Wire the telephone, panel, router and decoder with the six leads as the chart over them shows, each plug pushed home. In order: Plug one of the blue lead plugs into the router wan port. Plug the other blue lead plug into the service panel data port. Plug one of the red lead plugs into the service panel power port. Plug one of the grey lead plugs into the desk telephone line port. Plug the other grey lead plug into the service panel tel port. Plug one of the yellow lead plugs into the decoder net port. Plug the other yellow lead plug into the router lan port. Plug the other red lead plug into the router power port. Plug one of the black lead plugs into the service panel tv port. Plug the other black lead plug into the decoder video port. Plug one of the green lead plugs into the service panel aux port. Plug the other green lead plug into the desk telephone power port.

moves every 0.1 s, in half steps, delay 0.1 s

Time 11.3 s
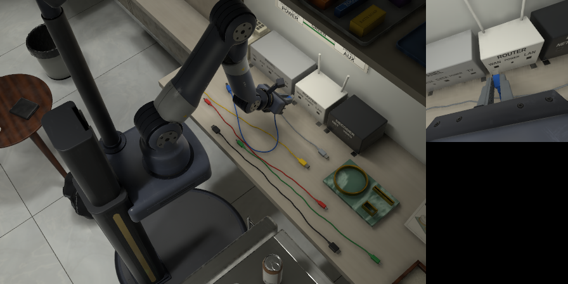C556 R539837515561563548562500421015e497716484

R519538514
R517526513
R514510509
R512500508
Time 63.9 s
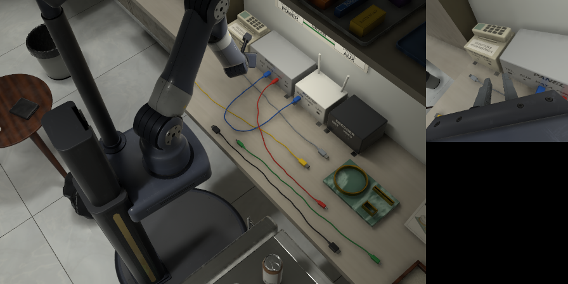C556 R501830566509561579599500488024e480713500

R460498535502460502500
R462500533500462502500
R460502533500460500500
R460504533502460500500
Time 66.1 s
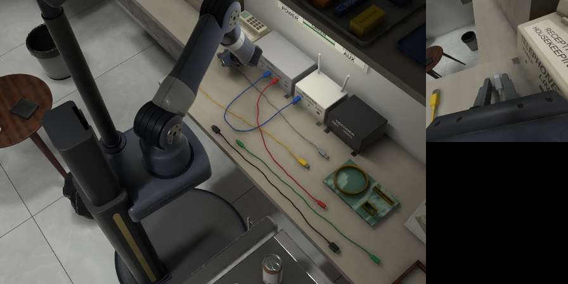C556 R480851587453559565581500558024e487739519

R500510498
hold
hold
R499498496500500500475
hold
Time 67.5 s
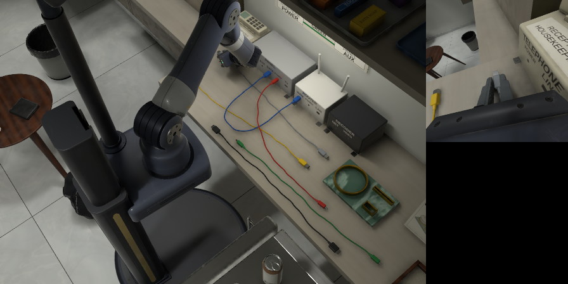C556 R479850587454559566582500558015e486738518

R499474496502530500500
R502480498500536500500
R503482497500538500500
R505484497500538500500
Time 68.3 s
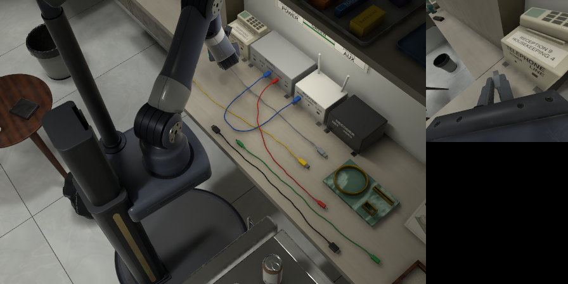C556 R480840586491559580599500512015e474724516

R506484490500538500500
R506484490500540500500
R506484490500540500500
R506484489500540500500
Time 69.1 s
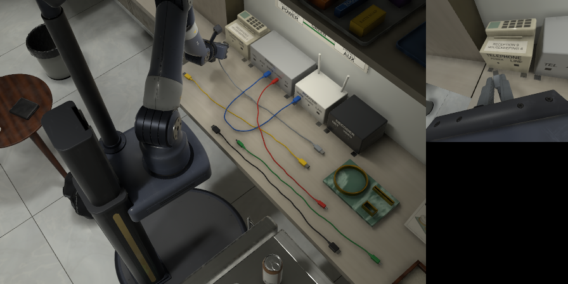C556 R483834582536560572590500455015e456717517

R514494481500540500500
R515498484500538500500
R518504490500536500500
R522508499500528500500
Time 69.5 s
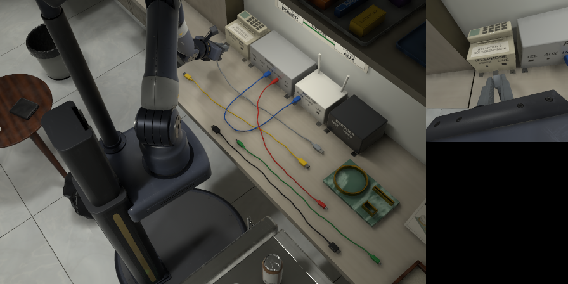C556 R485833578555560558573500432015e449717518

R524512505500518500500
R522512506500510500500
R515508505
R507502505
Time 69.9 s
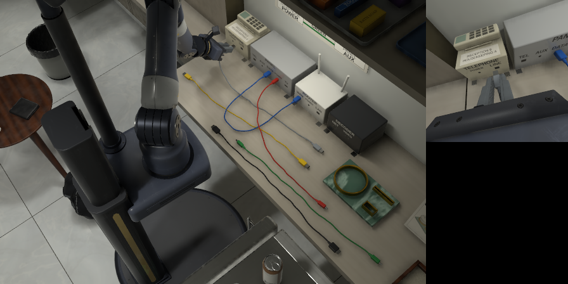C556 R490836579563560549562500421015e449721521

hold
R500498498
hold
R502500498
R502512500
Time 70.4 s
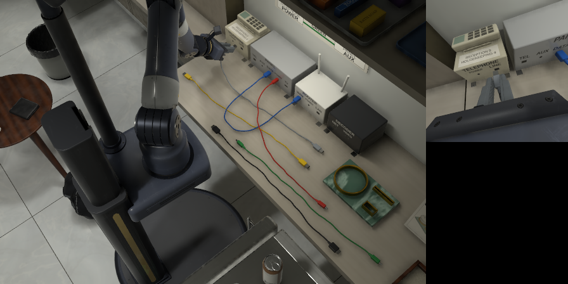C556 R491837580563560549562500421015e449721522

R507524503
R512534510500502500500
R517536513
R517526511
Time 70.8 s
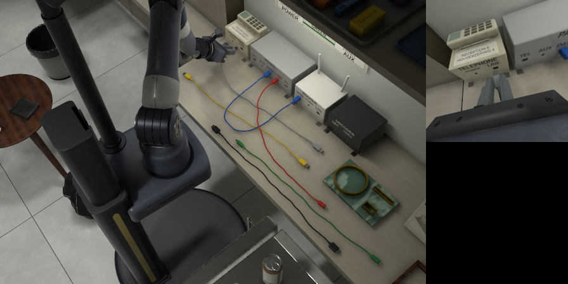C556 R492841581563560549561500421015e451726525

R514510507
R511500506
R509498504502500500500
R510498506
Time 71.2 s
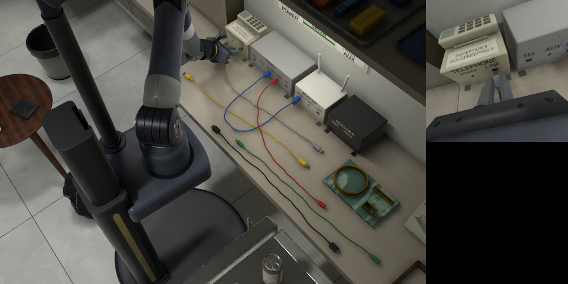C556 R495845583563560549561500421015e453729527

R510498508502500498500
R512498508
R514498509
R516498509
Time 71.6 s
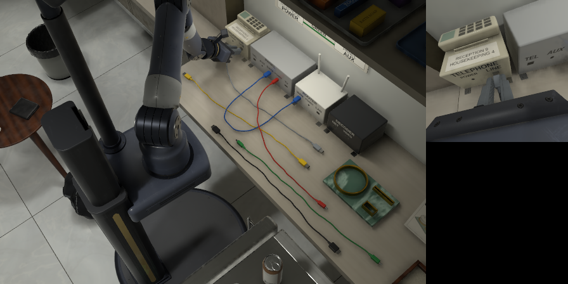C556 R497845585564559549561500421015e454730527

R519498512
R522498516503502497500
R519496514503500495500
R521496514
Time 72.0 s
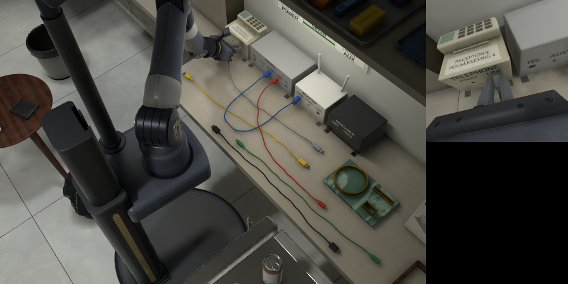C556 R498845586564560549561500421015e455731528

R519496512
R514498509503502497500
R507498503502502500500
R502498500
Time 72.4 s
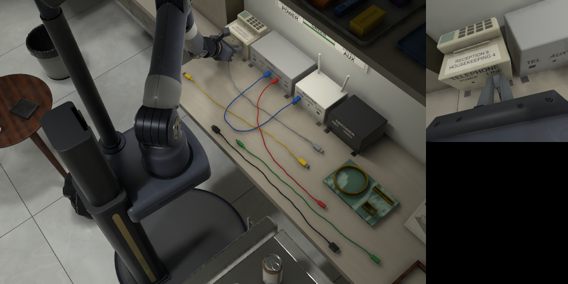C556 R498845586564560549561499421015e455731528

R499498496500500500500
hold
hold
R501498496500500500513
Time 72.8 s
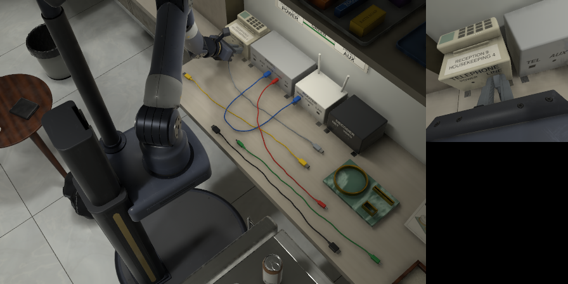C556 R498845586564560549561499421015e455730527

hold
R500498498
hold
R498496498
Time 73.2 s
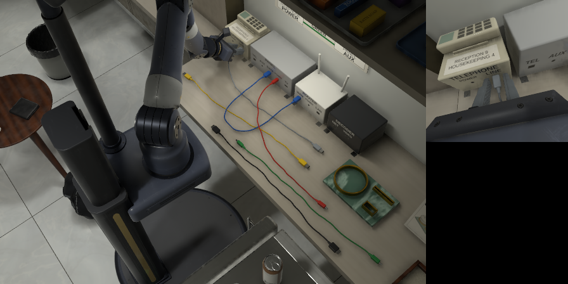C556 R498845586564560549561499421028e455730527

R495486495
R493472487
R492452473502504500500
R497438458502508500500
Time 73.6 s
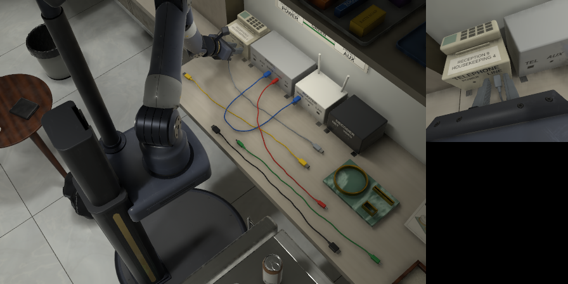C556 R497842585564560549561499421028e454728526

R516446433500516500500
R540460412500526500500
R555478404500534500500
R558492408500538500500
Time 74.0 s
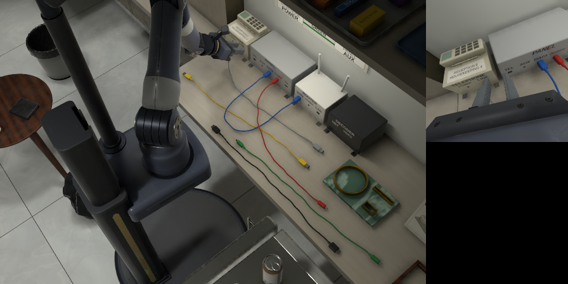C556 R501831571569560541551500414028e454717517

R560500409500540500500
R562500407500540500500
R560500407500538500500
R560498407500540500500
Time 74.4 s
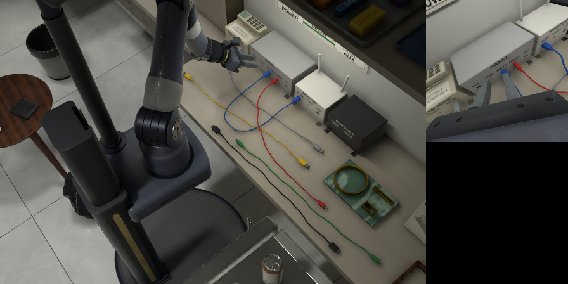C556 R513830552577560520526500403028e459715514

R558498408500540500500
R558500408500540500500
R558500406500540500500
R556498408500538500500
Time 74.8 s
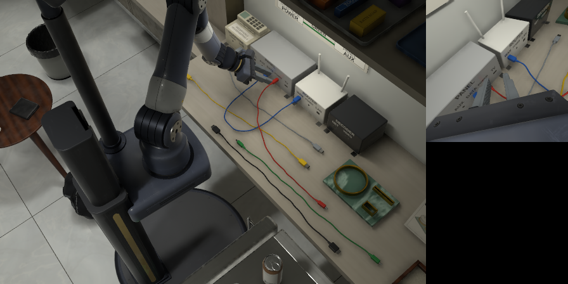C556 R526830532580560497496500400028e468714510

R554498411500538500500
R556498406500540498500
R554500407498540498500
R553500411500538500500
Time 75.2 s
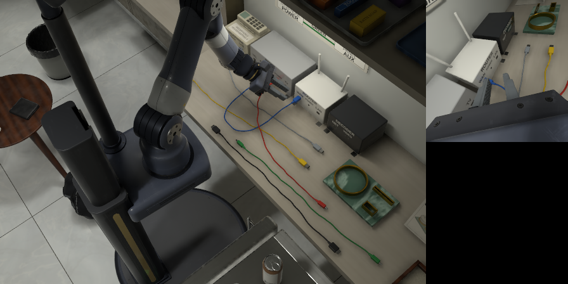C556 R538830512576560474467500405028e478715504

R553498411500538500500
R552500409500538500500
R554510409500536500500
R553522413500530500500
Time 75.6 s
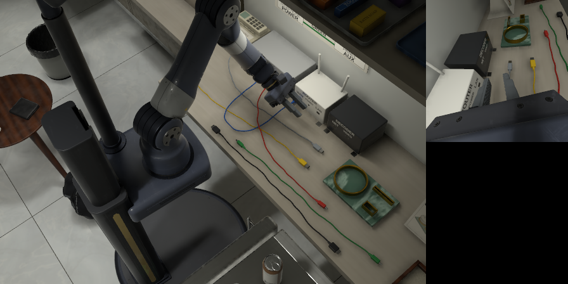C556 R550831493565560454442500419028e488717498

R541540432500518500500
R527550455500508498500
R513542477500504498500
R506528490
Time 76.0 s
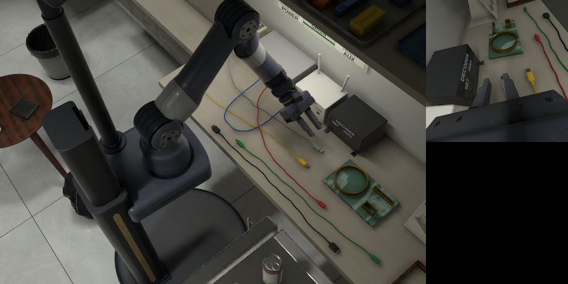C556 R559839478557560444430500429028e500724493

R502512498
hold
hold
R499506496
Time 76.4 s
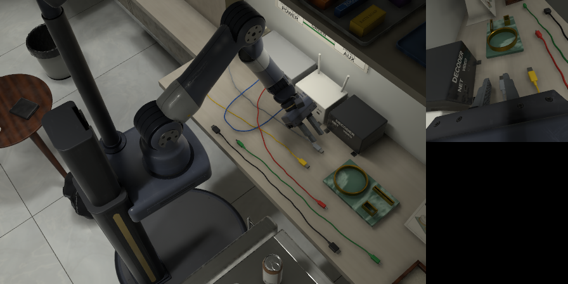C556 R560843477557560443429500429028e502728494

R500514492
R501528487500500502500
R501538487
R500542492
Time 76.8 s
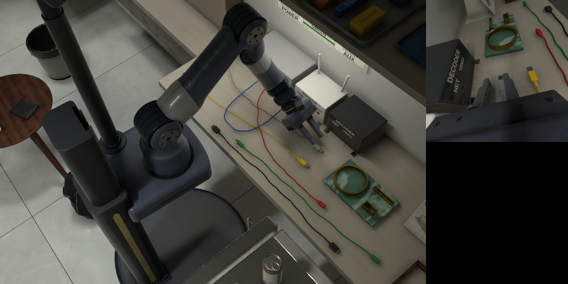C556 R560846475556560444429500429028e504730494

R499534496
R500522498
R500510498
hold
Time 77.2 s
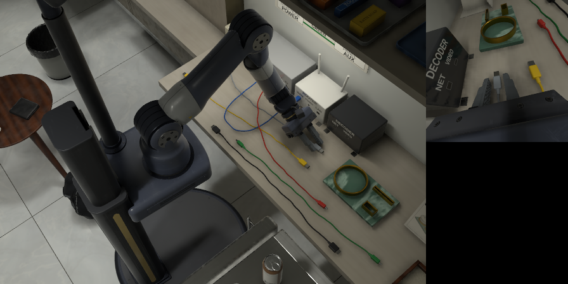C556 R561853474556560444429500429028e508736495

hold
R498500498500500500472
hold
hold
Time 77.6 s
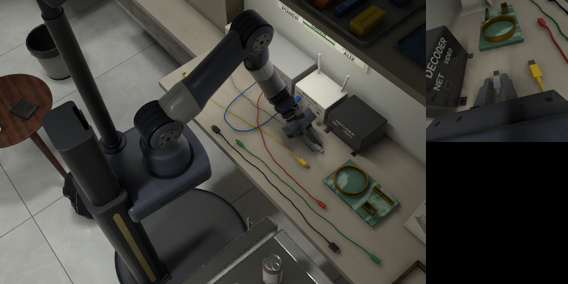C556 R561854474556560444429500429020e508737495

hold
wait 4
R500486498
R498472498
R492450500500498500500
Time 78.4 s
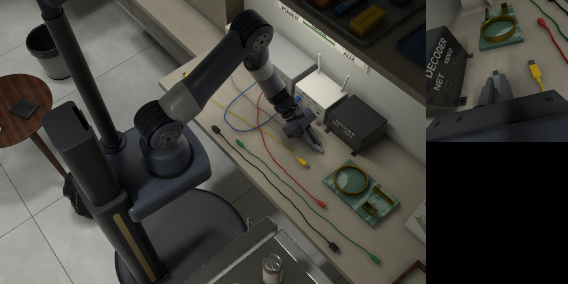C556 R561853474556560444429500429015e507736495

R485432507500494500500
R471428527500484500500
R457436548500474500500
R450456562500466500500
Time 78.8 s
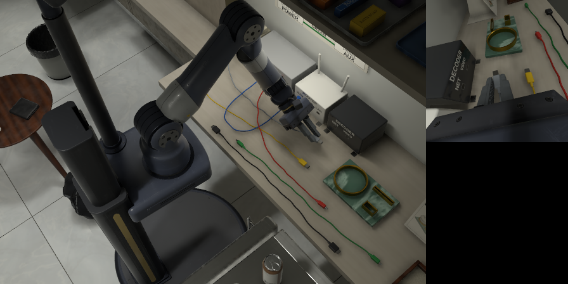C556 R557840477559561447434500425015e500724493

R449480568500464500500
R448494573500462500500
R448498573500462500500
R448498573500460500500
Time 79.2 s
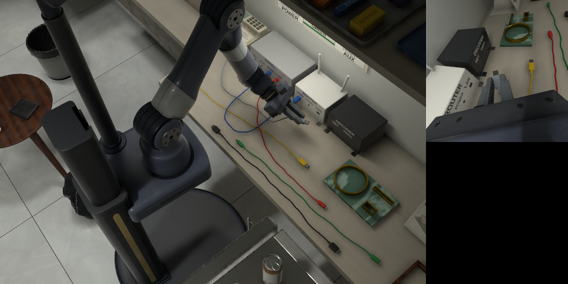C556 R547835492571560465456499410015e489717498

R448498573500462502500
R446498573502462502500
R446498573502460500500
R446496573500460500500
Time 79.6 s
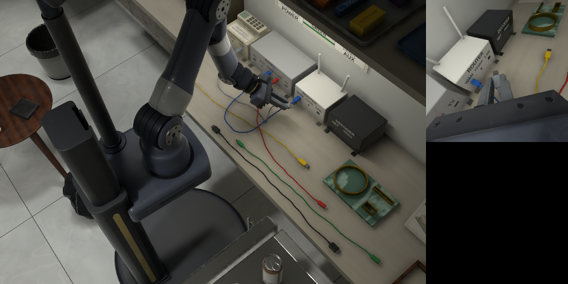C556 R535834508578561486483499401015e479715503

R447496575500460500500
R444498573500462502500
R446498571500462502500
R446498571500462500500
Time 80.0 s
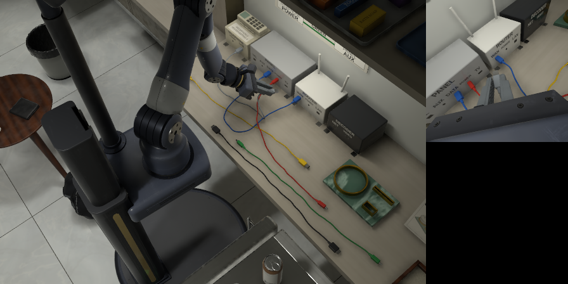C556 R523834525579561510513499401015e471714508

R444498571500462500500
R442496574500460500500
R444496571502460502500
R443500578502462502500
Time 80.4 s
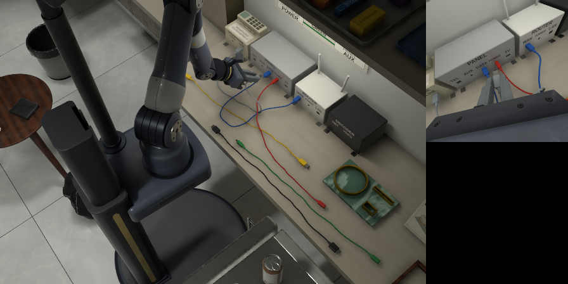C556 R511833541573561532541499409015e464714511

R444502584500468500500
R465508577500478500500
R490514566
R505514542500496502500
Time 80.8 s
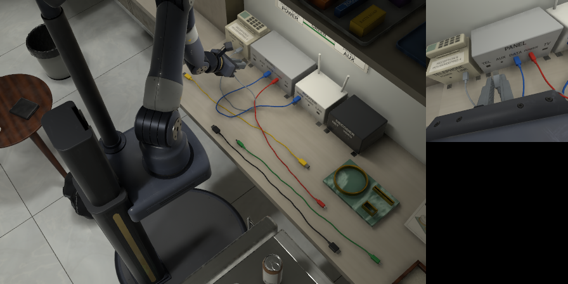C556 R500834558564561548561499420015e458715514

R510510520
hold
R504500499
hold
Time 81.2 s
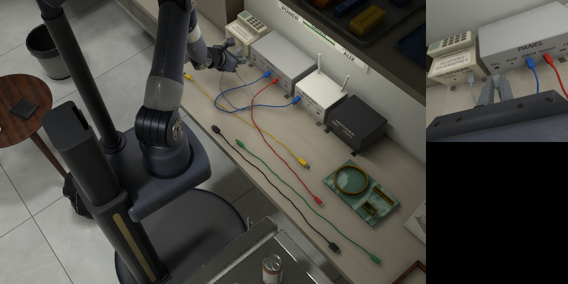C556 R502837564562561549562499422015e459718517

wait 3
R504510501
R507524505
R514534509502500500500
R519536512
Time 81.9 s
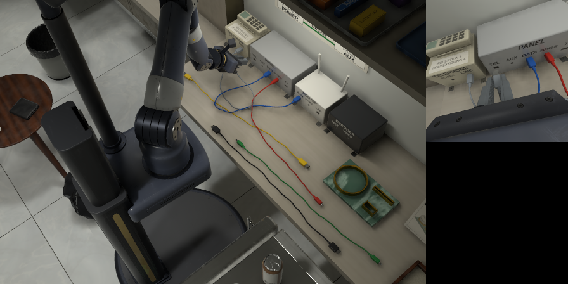C556 R503839565562561549562499421015e460721519

R519524510
R514508509
R511500506
R510498506
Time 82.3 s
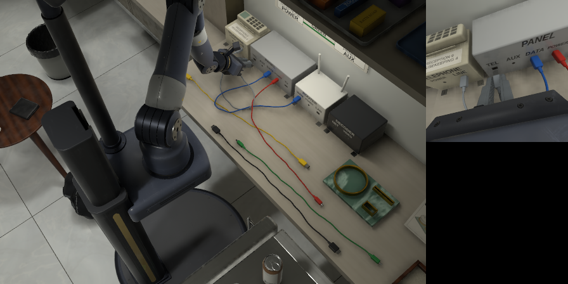C556 R506845568562561549562500421015e464726522

R510498506502500500500
R511498506
R512496508
R514496509502502498500
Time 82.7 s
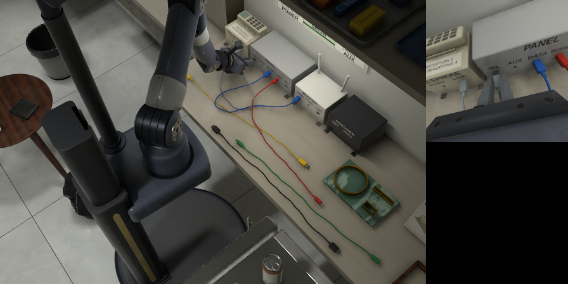C556 R508845569562561549562500422015e465727522

R517498511
R519496512
R521496514503500497500
R519496514505500495500
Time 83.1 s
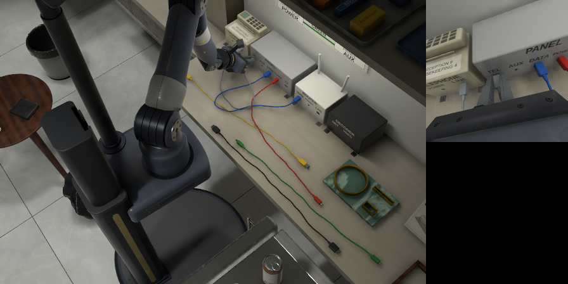C556 R510845571563561549562500421015e466727522

R519496514
R519496512
R512496508503500497500
R507496503502500500500
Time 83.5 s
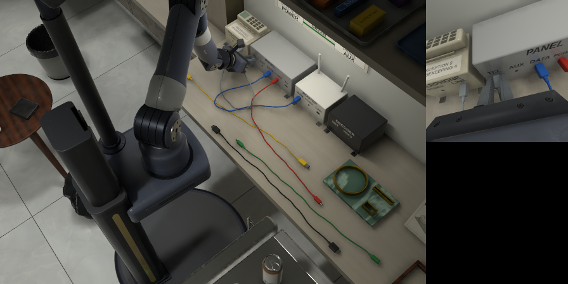C556 R510845571563560549562500421015e466728522

R502498500
R499498496500502500500
R499498496
R499498496
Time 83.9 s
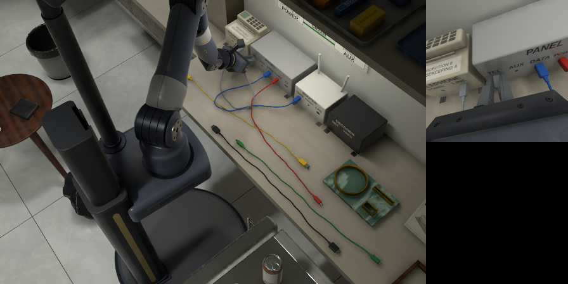C556 R510845571563561549562500421015e466727522

hold
hold
R499498496500500500510
hold
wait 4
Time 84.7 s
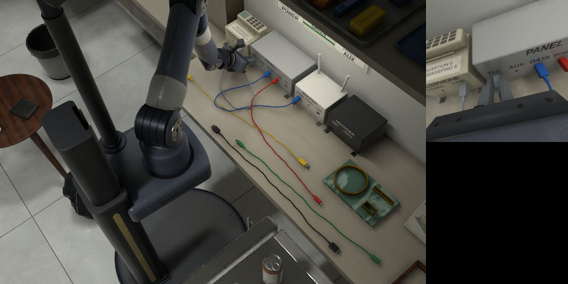C556 R510845571563561549562500421017e466727522

hold
hold
R497490497
R494478491
R491460477500502500500
